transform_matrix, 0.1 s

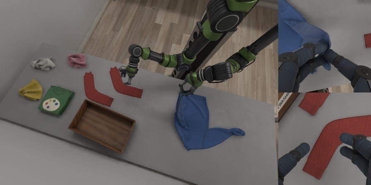R 92 -689 991, 5 -47 -88, -99 -11 0, 46, tips 0 -32 146, 12 31 147, -12 31 146. L 296 -350 1111, 24 -26 -94, -66 -75 4, 0, tips 0 7 145, 12 -4 146, -12 -4 146. Base. Camera 507 -664 1835, -33 7 -94, 18 98 1
right matrix: 0.099 -0.994 0.050 0.092 -0.877 -0.110 -0.468 -0.689 0.471 0.002 -0.882 0.991; gripper: 0.046; thumb: 0.000 -0.032 0.146; index: 0.012 0.031 0.147; middle: -0.012 0.031 0.146
left matrix: 0.712 -0.661 0.235 0.296 -0.609 -0.749 -0.262 -0.350 0.349 0.043 -0.936 1.111; gripper: 0.000; thumb: 0.000 0.007 0.145; index: 0.012 -0.004 0.146; middle: -0.012 -0.004 0.146
base: 0.000 0.000 0.000

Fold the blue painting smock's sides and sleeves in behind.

right matrix: 0.099 -0.994 0.050 0.092 -0.877 -0.110 -0.468 -0.689 0.470 0.003 -0.883 0.991; thumb: 0.000 -0.033 0.145; index: 0.012 0.032 0.147
left matrix: 0.734 -0.635 0.243 0.312 -0.585 -0.772 -0.248 -0.320 0.345 0.040 -0.938 1.111; thumb: 0.000 -0.018 0.129; index: 0.012 0.015 0.136; middle: -0.012 0.016 0.136
base: -0.004 -0.014 -0.024
